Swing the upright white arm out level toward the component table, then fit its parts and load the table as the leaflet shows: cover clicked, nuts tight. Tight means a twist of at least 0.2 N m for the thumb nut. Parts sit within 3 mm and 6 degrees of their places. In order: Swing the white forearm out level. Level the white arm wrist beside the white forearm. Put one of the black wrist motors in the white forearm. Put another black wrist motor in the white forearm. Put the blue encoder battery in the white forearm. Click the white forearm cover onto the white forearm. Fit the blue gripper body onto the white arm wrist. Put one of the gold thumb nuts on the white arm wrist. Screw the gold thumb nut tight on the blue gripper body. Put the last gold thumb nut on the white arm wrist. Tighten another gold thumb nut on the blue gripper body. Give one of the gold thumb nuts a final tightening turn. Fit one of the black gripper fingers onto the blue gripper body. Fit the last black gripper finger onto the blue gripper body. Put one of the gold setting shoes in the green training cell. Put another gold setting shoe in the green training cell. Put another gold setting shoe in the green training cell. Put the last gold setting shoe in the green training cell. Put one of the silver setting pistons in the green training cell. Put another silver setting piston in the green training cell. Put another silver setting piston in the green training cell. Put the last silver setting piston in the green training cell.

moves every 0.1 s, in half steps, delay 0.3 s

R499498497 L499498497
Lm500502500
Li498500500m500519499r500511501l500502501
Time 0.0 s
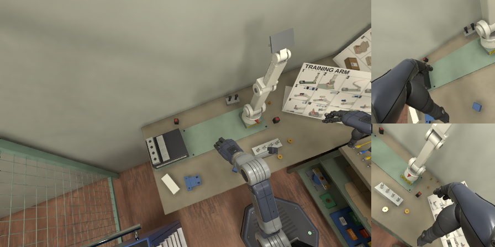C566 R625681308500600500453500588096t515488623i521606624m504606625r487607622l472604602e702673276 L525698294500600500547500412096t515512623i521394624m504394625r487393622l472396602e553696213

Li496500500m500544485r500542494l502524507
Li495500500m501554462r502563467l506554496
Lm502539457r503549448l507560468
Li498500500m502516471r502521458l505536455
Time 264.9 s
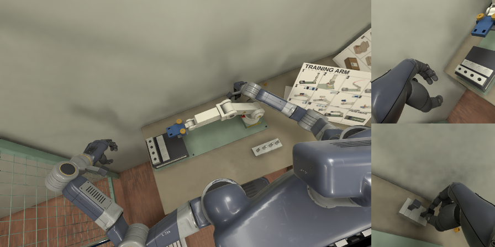C566 R548749397500600500482500598001t515535624i517559625m506544570r490540562l479539556e621708331 L401678291500600500491500400034t515478624i524429625m506429625r490460566l479461560e443661215

R503494499t502515495m500500497r499501498l500501498
R503484499
R503470497
R505454498m500501498r500501499l500501499
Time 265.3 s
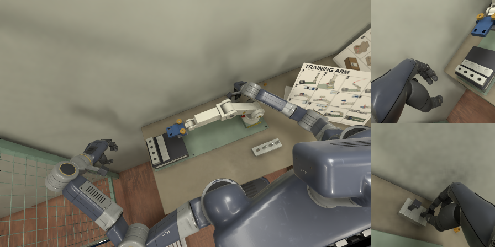C566 R548749397500600500482500598001t515535624i516558626m507544567r491540558l479540553e621708331 L401678291500600500491500400034t515478624i524429625m506429625r490460566l479461560e443661215

R509436495498502504500
R516424489499506508500e511484516
R507422484499508508500r500502499e508482517
R486424476499504508500e490480522
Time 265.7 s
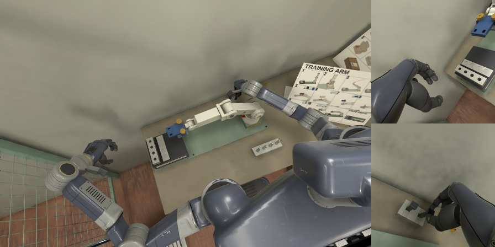C566 R549743397500600500482500598002t515535624i516558626m507544564r490541557l478541552e622707333 L401678291500600500491500400034t515478624i524429625m506429625r490460566l479461560e443661215

R458430466498500505500e473476527
R434438462498494504500e454470534
R418444462499490502500e441464535
R417446461500490500500e433460532
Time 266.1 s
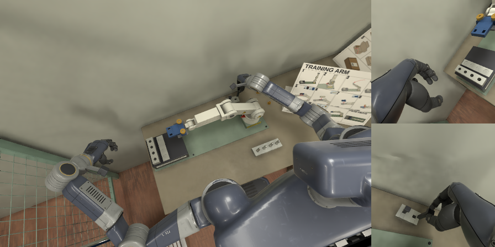C566 R548726394494600499486500599002t515535624i516558626m507545563r490543556l478541551e622704336 L401678291500600500491500400034t515478624i524429625m506429625r490460566l479461560e443661215

R417444459500492500500e431458528
R417444461500492500500e426456524
R417444461500490500500e424454519
R417444461500490500500e423452512
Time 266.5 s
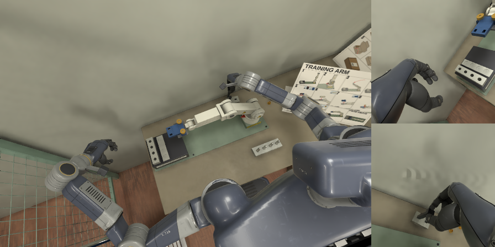C566 R529712384493600498479500598002t515535624i516558626m507545563r490543556l478541551e607694344 L401678291500600500491500400034t515478624i524429625m506429625r490460566l479461560e443661215

R417444459499490502500e423452505
R419444455501490503500e424450499
R423446451502492501500
R427448443
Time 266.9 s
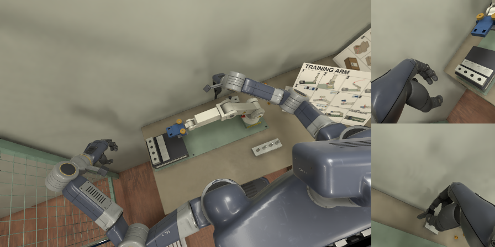C566 R511700376493600497473501596002t515535624i516558626m507545563r490543556l478541551e590684347 L401678291500600500491500400034t515478624i524429625m506429625r490460566l479461560e443661215

R430448436500496500500
R433448433
R434448431501498503500
R435450430501498503500e432448461
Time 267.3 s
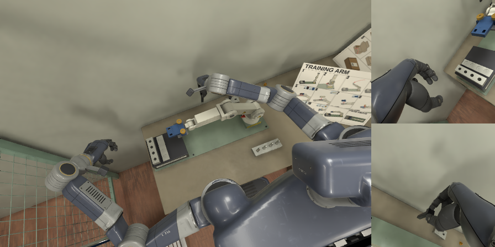C566 R493689365493600497468500595002t515535624i516558626m507545563r490543556l478541551e573673344 L401678291500600500491500400034t515478624i524429625m506429625r490460566l479461560e443661215

R436456428500498500500 L504498500
R433466429501498498500t503515495
R429482427502498496500
R428500426504500495500
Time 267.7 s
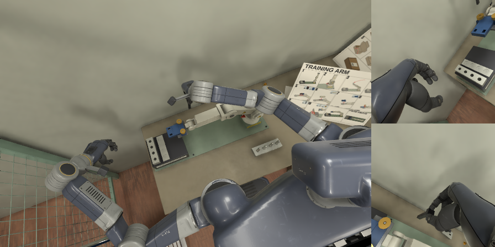C566 R478678350493600497466500594002t515535624i516558626m507545563r490543556l478541551e558663335 L401678291500600500491500400034t515478624i524429625m506429625r490460566l479461560e443661215

R436514432505500493500
R448524444502500495500
R466526463502500496500
R485524480
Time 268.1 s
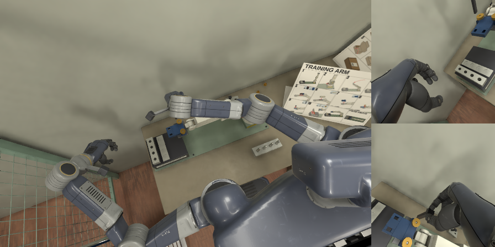C566 R464676336496600498465500594002t515534624i516558626m507545563r490543556l478541551e547656323 L401678291500600500491500400034t515478624i524429625m506429625r490460566l479461560e443661215

R498514495
R503506499
hold
hold
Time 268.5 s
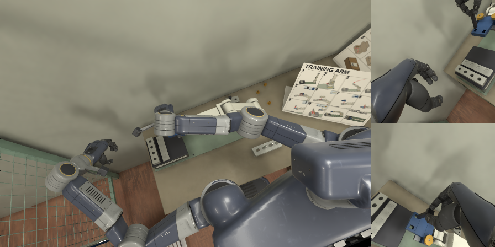C566 R455681327500600500465500594002t516534624i516558626m507545563r490543556l478541551e540654310 L401678291501600500491500400034t515478624i524429625m506429625r490460566l479461560e443661215

hold
hold
hold
R507498499
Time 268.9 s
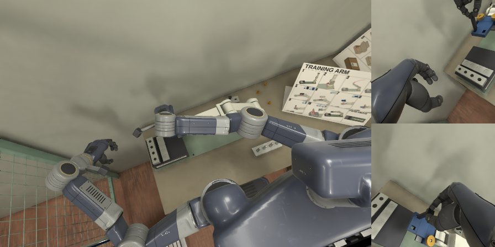C566 R455682327500600500465500594002t516534624i516558626m507545563r490543556l478541551e540654310 L401678292500600500491500400034t515478624i524429625m506429625r490460566l479461560e443661215

hold
hold
hold
R504500500502502501500
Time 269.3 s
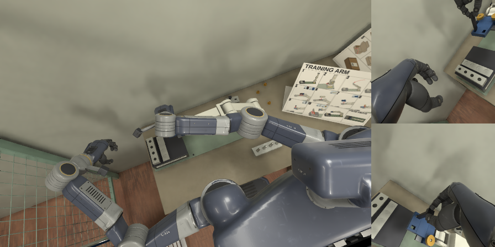C566 R455682327500600500465500594002t516534624i516558626m507545563r490543556l478541551e541654310 L401678291500600500491500400034t515478624i524429625m506429625r490460566l479461560e443661215

R504500500505504502500
R503502499506504501500
R503504499
R505504498502500501500
R505504498
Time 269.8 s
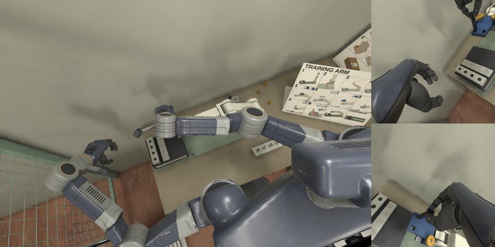C566 R455683327499600502467498594002t516534624i516558626m507545563r490543556l478541551e540655310 L401678291500600500491500400034t515478624i524429625m506429625r490460566l479461560e443661215

R504504500
R503504499
R503504497
R505506498
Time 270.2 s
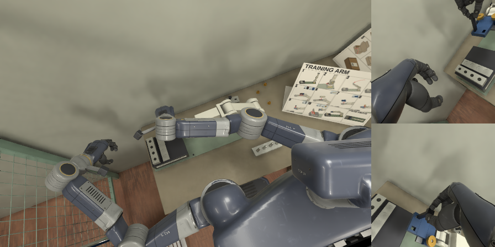C566 R455684327499600503468497595002t516534624i516558626m507545563r490543556l478541551e541656310 L401678291500600500491500400034t515478624i524429625m506429625r490460566l479461560e443661215

R504508500
R504508500
R503508497
R503508497
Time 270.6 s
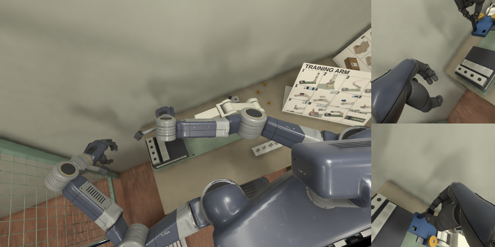C566 R455686327499600503468497595002t516534624i516558626m507545563r490543556l478541551e541657311 L401678291500600500491500400034t515478624i524429625m506429625r490460566l479461560e443661215

R505510498
R505508498
R504508500
R503510499
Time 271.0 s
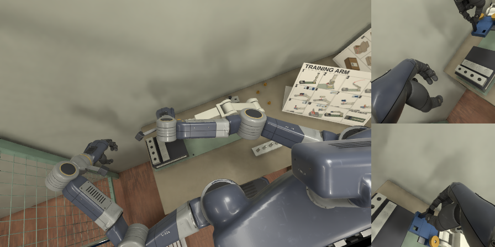C566 R455688327499600503468497595002t516534624i516558626m507545563r490543556l478541551e541658311 L401678291500600500491500400034t515478624i524429625m506429625r490460566l479461560e443661215

R505510498
R505508498
R503508499
R503508499
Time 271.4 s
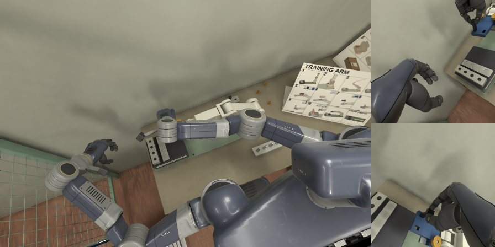C566 R455690327499600503468497595002t516534624i516558626m507545563r490543556l478541551e541660311 L401678291500600500491500400034t515478624i524429625m506429625r490460566l479461560e443661215

R503508497
R505508498e501498503
R505510498
R504508500
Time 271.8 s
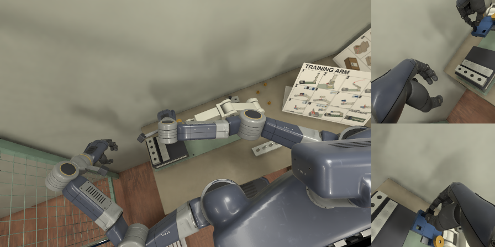C566 R455693327499600503468497595002t516534624i516558626m507545563r490543556l478541551e541661311 L401678291500600500491500400034t515478624i524429625m506429625r490460566l479461560e443661215

R503510499
R503510499
R503508497
R505508498
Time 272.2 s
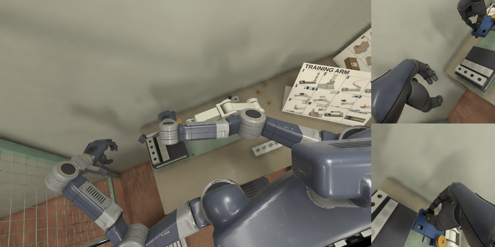C566 R455695327499600503467497595002t516534624i516558626m507545563r490543556l478541551e542662312 L401678291500600500491500400034t515478624i524429625m506429625r490460566l479461560e443661215

R505508498
R504506500
R503504499
hold
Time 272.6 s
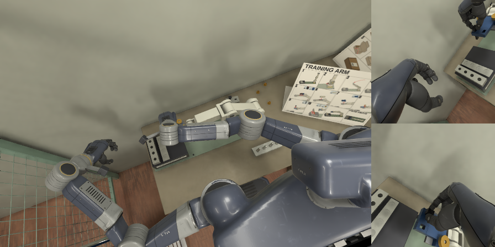C566 R456697327499600503468497595002t516534624i516558626m507545563r490543556l478541551e542663312 L401678291500600500491500400034t515478624i524429625m506429625r490460566l479461560e443661215

Rt501515495i503485494
hold
hold
R505498498t501507498i501492497
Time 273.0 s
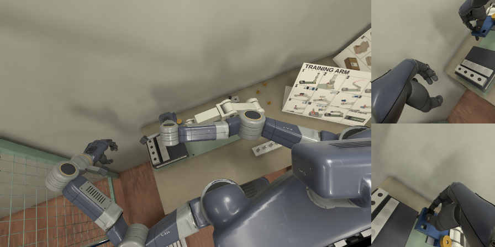C566 R455699327499600503468497595002t516534624i516558626m507545563r490543556l478541551e542664312 L401678291500600500491500400034t515478624i524429625m506429625r490460566l479461560e443661215

Rt501500500i499500500
Rt500498500i499501500
Rt500497500i499502500
Rt500496500i500503500
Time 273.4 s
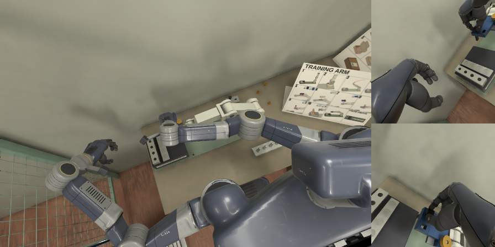C566 R456699327499600503468497595003t515534624i517559626m507545563r490543556l478541551e542664312 L401678291500600500491500400034t515478624i524429625m506429625r490460566l479461560e443661215

Rt500496500i499505500m500500502r500499502l500499501
Rt500498500m500499505r500497503l501497503
Rm500499503r500498506l501498505
Rm500499506r500499504l500499503
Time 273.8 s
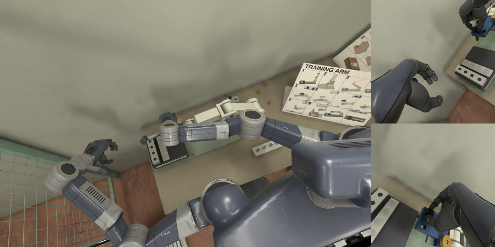C566 R456698327499600503468497595007t515531624i516561626m507545563r490543556l478541551e542664312 L401678291500600500491500400034t515478624i524429625m506429625r490460566l479461560e443661215

Rm500500505l500500502
R503494499t500495500i500504499m499500505r500500502l500500502
R504484500
R513474506500496500500i500503500m500500502r500500502l501500502
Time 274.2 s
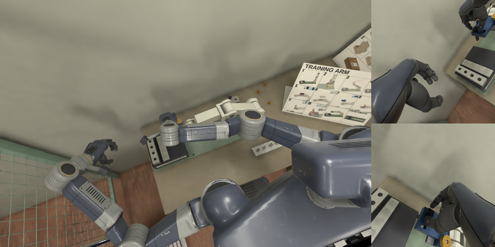C566 R456698327499600503468497595011t515529624i515565626m507543569r490540561l478539555e542664312 L401678291500600500491500400034t515478624i524429625m506429625r490460566l479461560e443661215

R528468517500492500500t500499500r500500502
R546470534498484499500m500500501r500500502l500500502
R566480553498474499500r500500502
R580490566499470497500
